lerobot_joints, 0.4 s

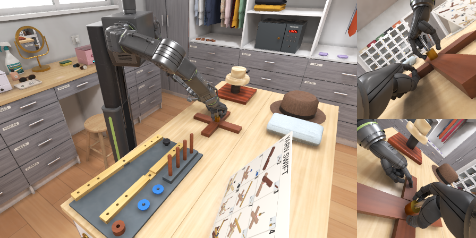R joints 91 37 -134 96 41 -14 56, 518 -135 43, 0 0 -100, 72 70 0, 36, tips 12 15 104, 20 63 105, 5 63 105, -8 33 55, -18 32 49. L joints 16 17 -54 88 -20 -25 55, 505 -37 -2, 38 -32 -87, -80 36 -49, 0, tips 28 -66 79, 24 -92 102, 4 -33 54, -8 -32 49, -18 -32 46. Torso joints 840. Base. Camera 499 -1090 629, -16 83 -54, 98 18 -1
{"right_j1.pos": 90.7, "right_j2.pos": 37.2, "right_j3.pos": -134.2, "right_j4.pos": 96.0, "right_j5.pos": 41.1, "right_j6.pos": -14.3, "right_j7.pos": 56.0, "right_grip.pos": 44, "right_thumb_x.pos": 12.2, "right_thumb_y.pos": 14.8, "right_thumb_z.pos": 104.0, "right_index_x.pos": 20.3, "right_index_y.pos": 63.0, "right_index_z.pos": 105.1, "right_middle_x.pos": 5.4, "right_middle_y.pos": 63.2, "right_middle_z.pos": 104.6, "right_ring_x.pos": -8.5, "right_ring_y.pos": 33.4, "right_ring_z.pos": 55.1, "right_little_x.pos": -17.9, "right_little_y.pos": 32.2, "right_little_z.pos": 49.2, "left_j1.pos": 16.1, "left_j2.pos": 16.9, "left_j3.pos": -53.5, "left_j4.pos": 87.9, "left_j5.pos": -19.9, "left_j6.pos": -25.4, "left_j7.pos": 55.2, "left_grip.pos": 0, "left_thumb_x.pos": 28.0, "left_thumb_y.pos": -65.6, "left_thumb_z.pos": 79.2, "left_index_x.pos": 23.9, "left_index_y.pos": -92.3, "left_index_z.pos": 101.6, "left_middle_x.pos": 4.4, "left_middle_y.pos": -33.3, "left_middle_z.pos": 54.1, "left_ring_x.pos": -8.1, "left_ring_y.pos": -31.6, "left_ring_z.pos": 49.3, "left_little_x.pos": -18.4, "left_little_y.pos": -31.6, "left_little_z.pos": 45.6, "t1.pos": 840.0, "forward.pos": 0.0, "left.pos": 0.0, "turn_left.pos": 0.0}

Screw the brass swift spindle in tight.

{"right_j1.pos": 91.1, "right_j2.pos": 37.0, "right_j3.pos": -134.6, "right_j4.pos": 95.8, "right_j5.pos": 41.8, "right_j6.pos": -13.9, "right_j7.pos": 55.8, "right_grip.pos": 28, "right_thumb_x.pos": 12.2, "right_thumb_y.pos": 20.9, "right_thumb_z.pos": 104.0, "right_index_x.pos": 20.3, "right_index_y.pos": 56.9, "right_index_z.pos": 105.1, "right_middle_x.pos": 5.4, "right_middle_y.pos": 58.7, "right_middle_z.pos": 104.6, "right_ring_x.pos": -8.5, "right_ring_y.pos": 33.5, "right_ring_z.pos": 55.2, "right_little_x.pos": -17.9, "right_little_y.pos": 33.2, "right_little_z.pos": 50.1, "left_j1.pos": 16.7, "left_j2.pos": 17.0, "left_j3.pos": -54.2, "left_j4.pos": 87.4, "left_j5.pos": -18.8, "left_j6.pos": -26.2, "left_j7.pos": 54.9, "left_grip.pos": 0, "left_thumb_x.pos": 28.0, "left_thumb_y.pos": -65.5, "left_thumb_z.pos": 79.2, "left_index_x.pos": 22.9, "left_index_y.pos": -79.3, "left_index_z.pos": 105.6, "left_middle_x.pos": 4.4, "left_middle_y.pos": -33.3, "left_middle_z.pos": 54.0, "left_ring_x.pos": -8.2, "left_ring_y.pos": -31.8, "left_ring_z.pos": 49.6, "left_little_x.pos": -18.3, "left_little_y.pos": -31.6, "left_little_z.pos": 45.5, "t1.pos": 839.5, "forward.pos": 0.0, "left.pos": 0.0, "turn_left.pos": 0.0}
